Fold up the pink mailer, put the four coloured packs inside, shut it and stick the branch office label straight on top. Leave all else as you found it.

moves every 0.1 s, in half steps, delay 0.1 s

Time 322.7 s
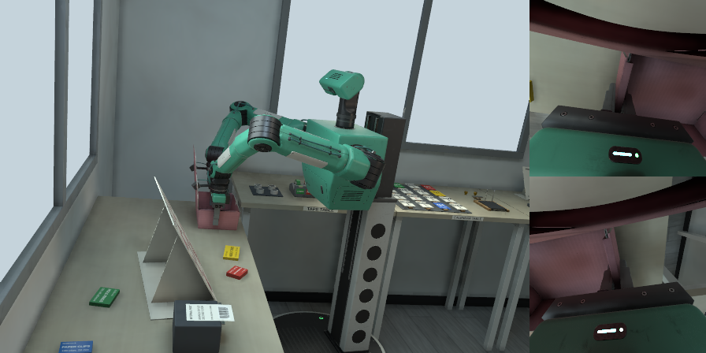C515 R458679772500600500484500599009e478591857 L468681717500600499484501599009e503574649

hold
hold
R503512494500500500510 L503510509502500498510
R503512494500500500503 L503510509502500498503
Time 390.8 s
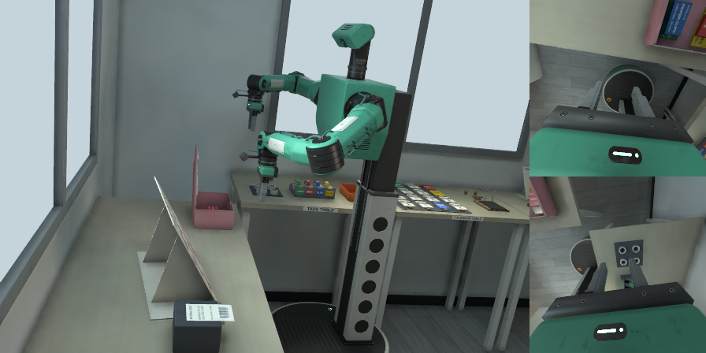C515 R491608844499600498477502597041e544554923 L507645705495600501490498599055e549580620

R446520419494476509500 L450476487505522517500
R446518419494476509505 L452476487505524519500
R447518421494476509500e415486452 L451476489505524519500
R445520421492476509503e420486449 L451476489505524517500
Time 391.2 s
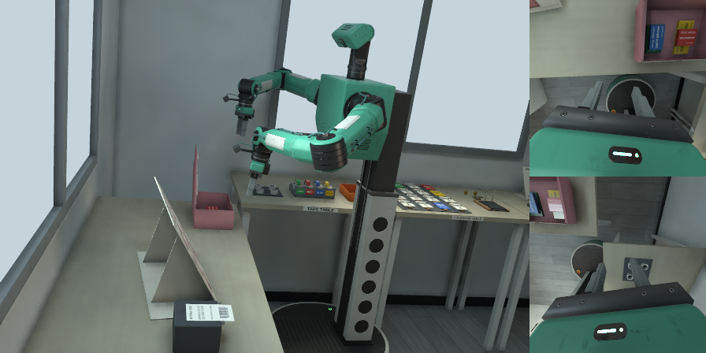C515 R479612827494600494460503592046e525550915 L496641702483598507508494600055e551577618

R444520419492476509500 L451474489505524517500
R446520419492476509503 L451476489505522519500
R446520419494476509500 L449476489505522519500
R445518421494476509503 L449474489505524517500
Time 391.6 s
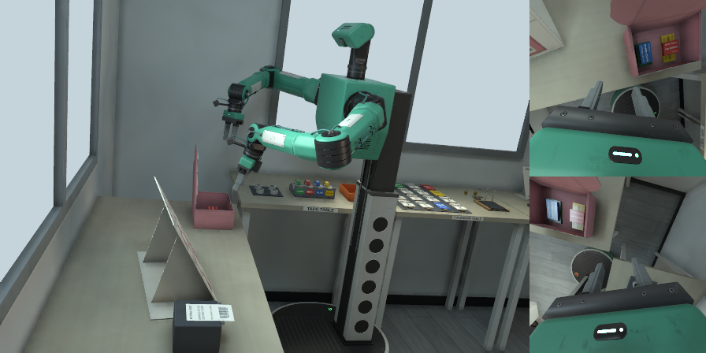C515 R466617809490599487444505583052e509549903 L485636700472595514526493596055e554575616

R443518423492476509500 L447476490505524517500
R442518426492478509500e446506437 L444478494505522517500e496492499
R441516434494480509500 L438480495505522517500e487496506
R437512444495480507500 L434484496503520517500e482498507
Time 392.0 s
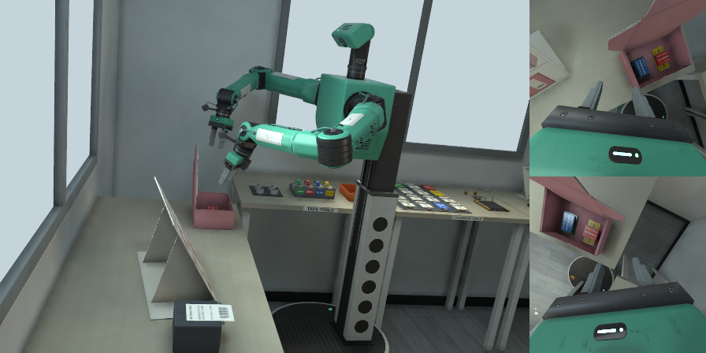C515 R454622792487597481430505571055e496550890 L472631698464590524543494590055e554573616

R435508458495484505500 L437492501504516513500
R438506472497488506500 L445498502503510509500
R458502484 L463500503501506504500
R481500492498498502500 L481500503
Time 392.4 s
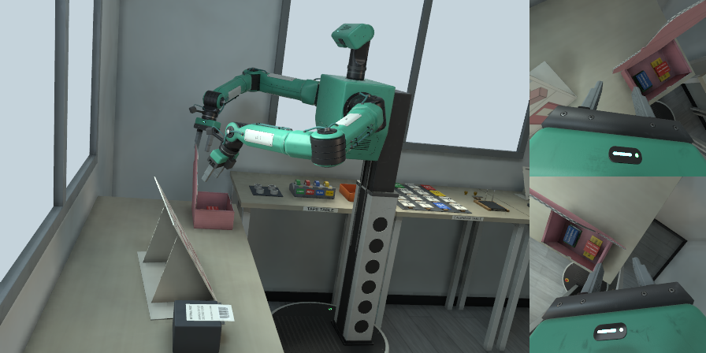C515 R440624784486596477423504563055e488553880 L459630697459586530553496585055e550573618

R496498499498498502500 L496498501500500502500
R500496500 L502498502500500502500
hold
hold
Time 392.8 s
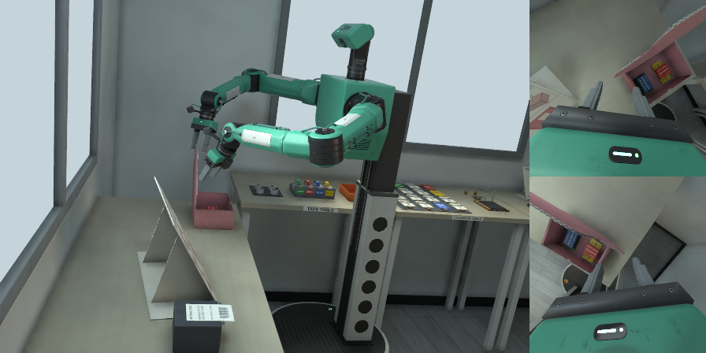C515 R439624783486596476422504562055e488553878 L457630698459586530554496584055e549574619

hold
R502500502 L502498500
hold
R503498505
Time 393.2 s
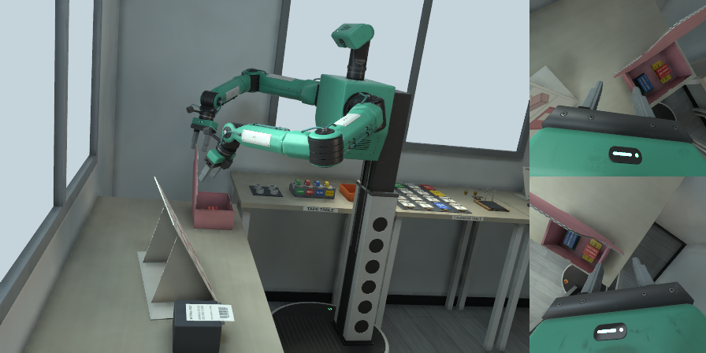C515 R438624783486596476422504562055e488553878 L457631697459586530554496584055e548574619

hold
hold
hold
R501516496 L495514507500500502500
R499536492500500502497 L489532514500500502496
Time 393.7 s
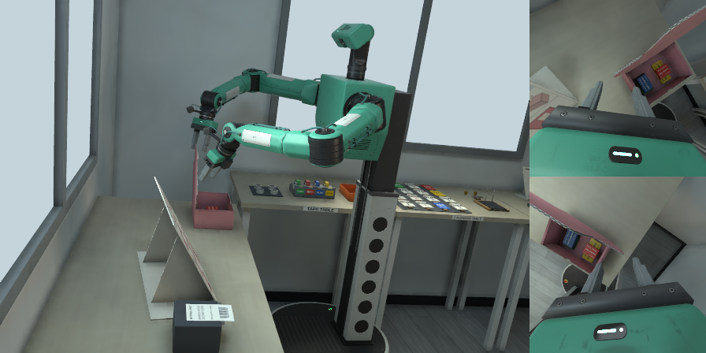C515 R438624784486596476422504562055e488553879 L457630697459586530554496584055e548574619

R496554489499500504500 L482548519500500502500
R494562487499500504500 L478554522499500504500
R496556489e489522480 L482550521499500504500
R499544492499502504484 L489538518499500504477
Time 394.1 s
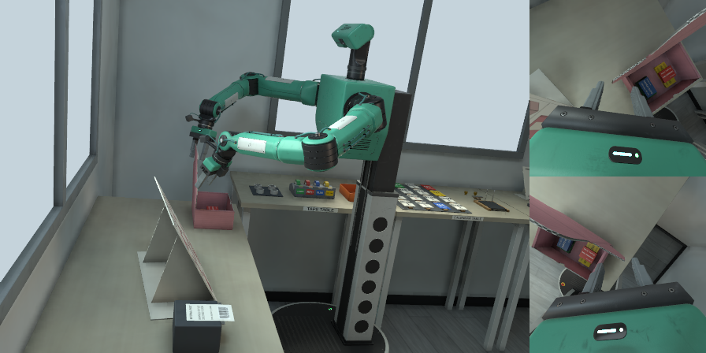C515 R437637781484596476422503562052e486559874 L452642702457585530554498584051e543581623

R511520496499506504500 L502520511500494502500
R523504498500512502494 L515504509500488502487
R529496499499518504500 L526498511499484504500
R534498494499522504494 L532498516499480504491e504510501
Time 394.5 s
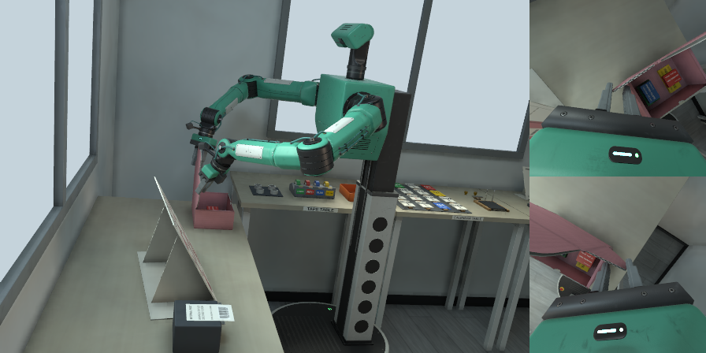C515 R439641780481595477425501566030e485560874 L452646704455585527550499586019e543583624

R534498490499524504500 L531498522499474506500e499516506
R535500484499526506493 L530500526501472506494e496522511
R534500482499530506500 L527500529501470506495
R530500479497534506492 L524500527499468506500
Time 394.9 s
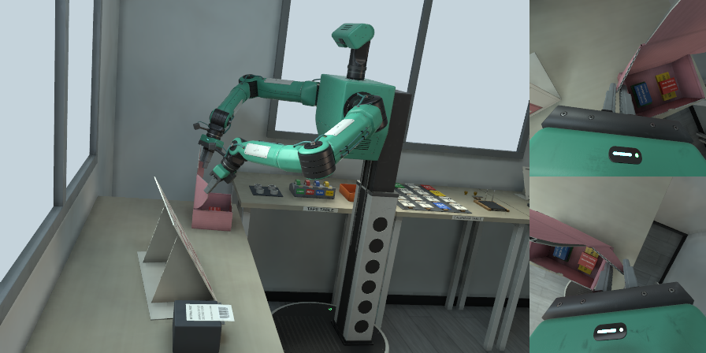C515 R445641778474595481438499578019e485560874 L459646708448583519534501594006e544586625

R526500478497534506500 L519500528501466506500
R524500478497536506496 L517500531501464506500
R523502476497538508500 L514502533501462508500
R521504473496536509500 L514504535502462511500
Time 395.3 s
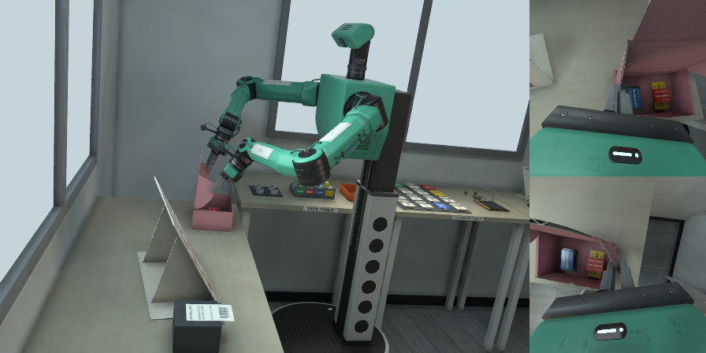C515 R451642774466593487460499592010e483563869 L463646713441581504509501600003e541594631

R516504477494536509500 L511506530502464511500e471540548
R513504482494536509500 L508506524502466511500e473534546
R513506486492536509500 L508508522502466513500
R516508489492532511500 L511510520503470517500
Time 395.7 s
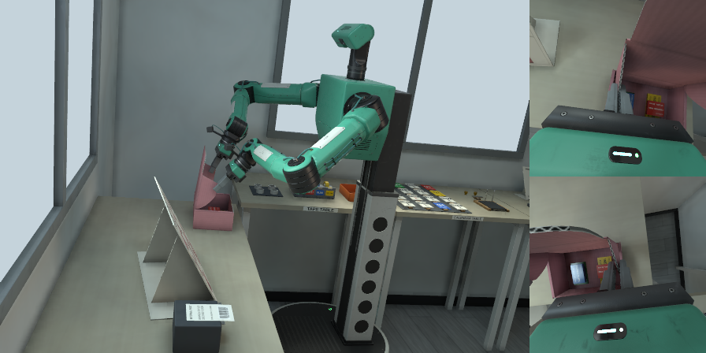C515 R454643769458590494486500599009e481568862 L464647719436576488481500598003e535602640

R523514494494518513500 L516518513499482526500
R526520501493504515500 L521522506496494534500
R526524503493500517500 L524528504494500535500e524528502
R524526504494498519500 L524530504494502535500
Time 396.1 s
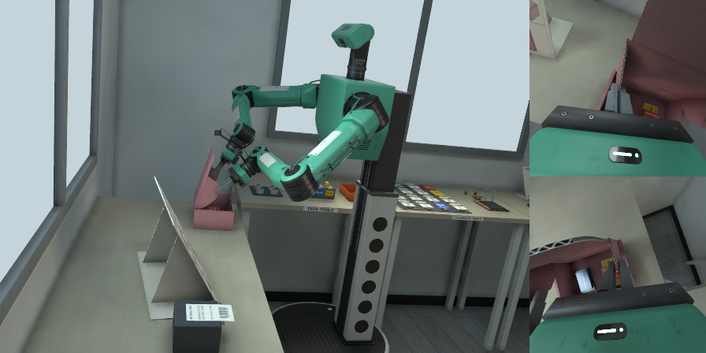C515 R458646768449586496501506600009e481573859 L467650722425562478467494594003e537611646

R524528504494498519500 L520532504494502535500
R520526504495498517500 L518530503492502533500
R512516502 L511520504494502519500
R506504501499500504500 L506508503497502506500
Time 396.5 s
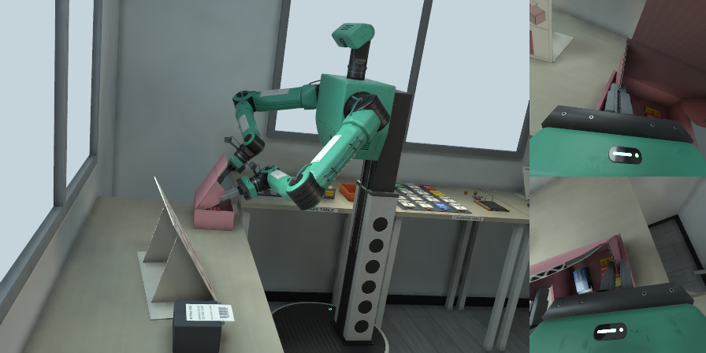C515 R463653769437577491498510599009e482581860 L471657723410537475470489595003e543618648

hold
R502498498
R502498498500500500513
hold
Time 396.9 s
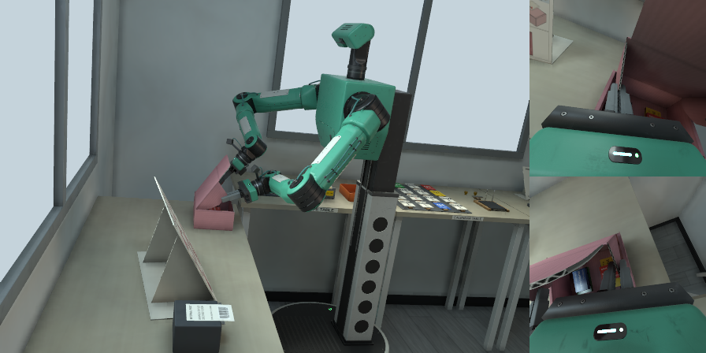C515 R463653768436577491498510599009e482581860 L471657723410536476470489595003e543619648

hold
hold
R504496501
R516480503
R529462509496502499510
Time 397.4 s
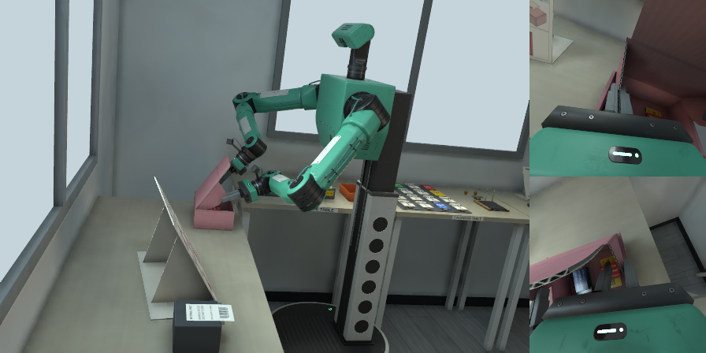C515 R464653768436577491498510599022e482581860 L471657723410536476470489595003e543619648

R538448527489508496500
R537444543479516492517
R528444548475522489500e526476570
R519450542478524488508
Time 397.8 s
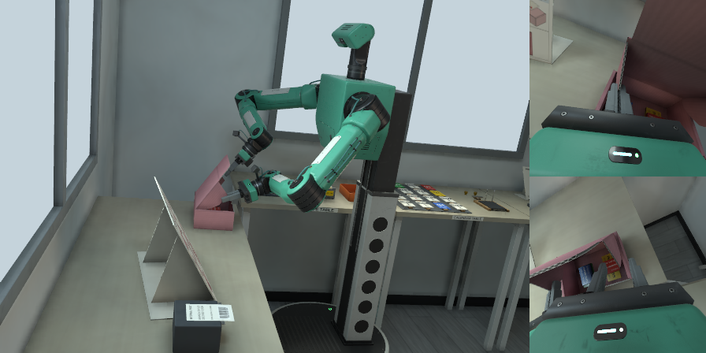C515 R470643774438578489505518598042e485578868 L471657723410536476470489595003e543618648

R509452528480526486500
R499456516483528483505
R491458504487530481500
R488460498489530480505
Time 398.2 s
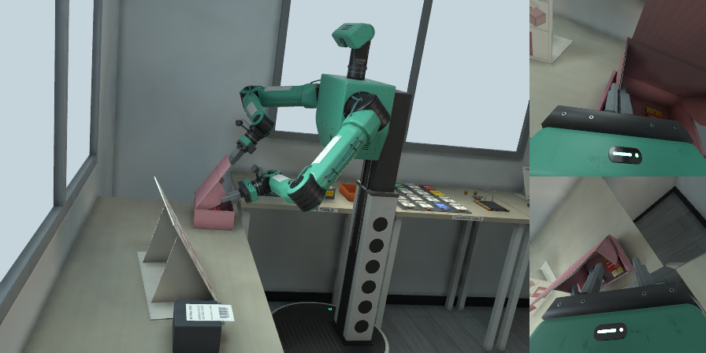C515 R472633780444582488526531591055e489573878 L471657723410536476470489595003e543618648

R485460491491528480500
R484462489493528480505
R484464487494530479500
R485466483494530479504
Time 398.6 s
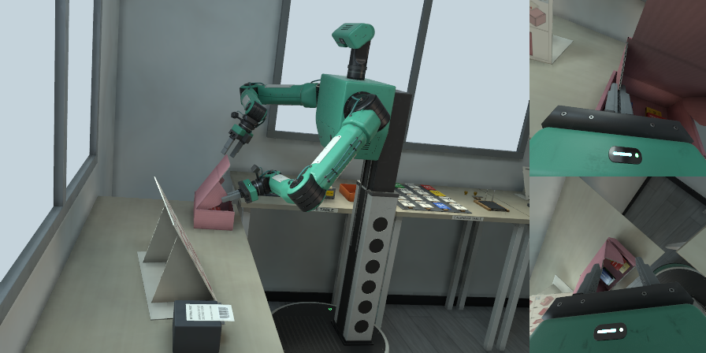C515 R469624779455589493550531581065e487570876 L471657723410536476470489595003e543618648

R482468478493530480500
R480472474493530480504
R481478470493530480500
R481484462495530481503
